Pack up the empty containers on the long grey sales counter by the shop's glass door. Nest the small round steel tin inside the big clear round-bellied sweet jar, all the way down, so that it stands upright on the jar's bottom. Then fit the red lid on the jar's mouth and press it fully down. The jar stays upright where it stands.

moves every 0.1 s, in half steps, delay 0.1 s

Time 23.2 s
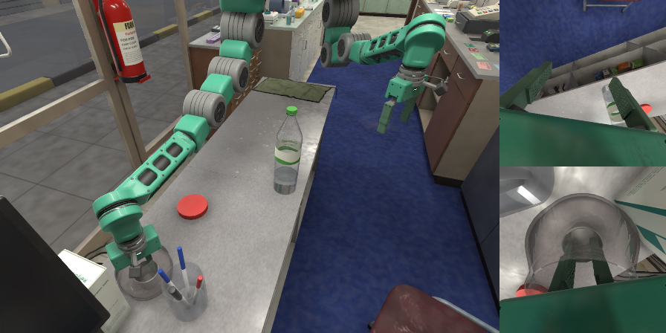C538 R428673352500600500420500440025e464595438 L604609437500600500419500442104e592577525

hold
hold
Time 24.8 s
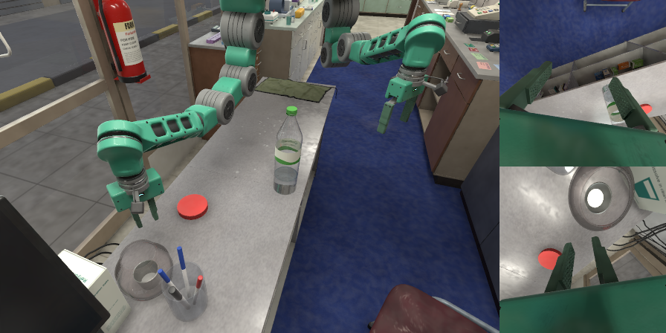C538 R431642372499600499420499439036e470602456 L604609437500600500419500442104e592577525

R518524613503500499540
R520536609503500499540
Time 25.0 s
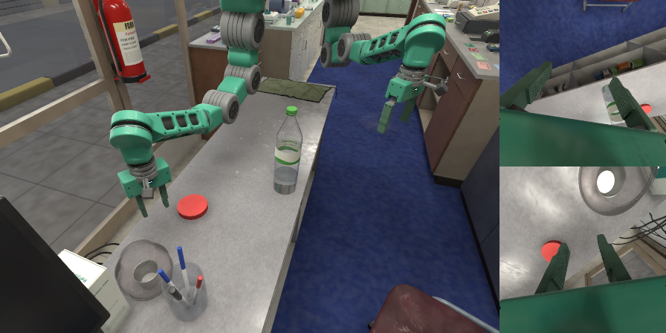C538 R433643383499600499420499440053e473607466 L604609437500600500419500442104e592577525

R519546606503500499540e537532591
R518556601503500499533e539528590
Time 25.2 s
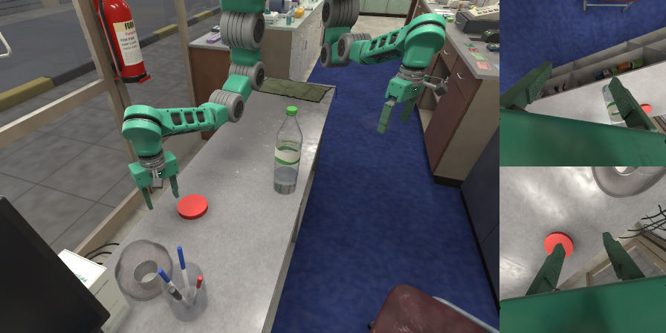C538 R435646394499600499420499440071e477611475 L604609437500600500419500442104e592577525

R516566596
R515574588
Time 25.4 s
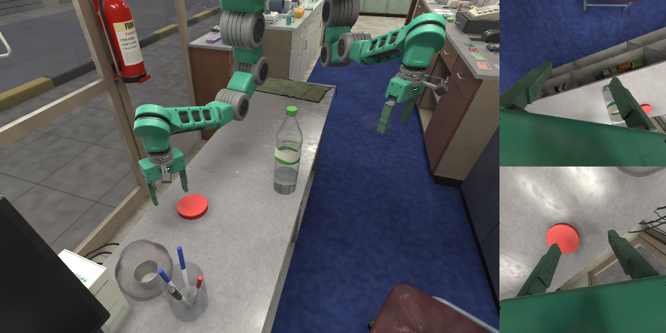C538 R437651404499600499420499439089e481614484 L604609437500600500419500442104e592576525

R515572581
R512566573
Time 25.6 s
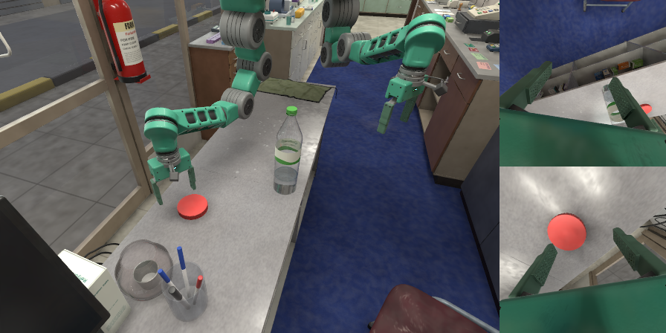C538 R439658413499600499420499439104e485617493 L604609437500600500419500442104e592577525

R510552556
R507536538
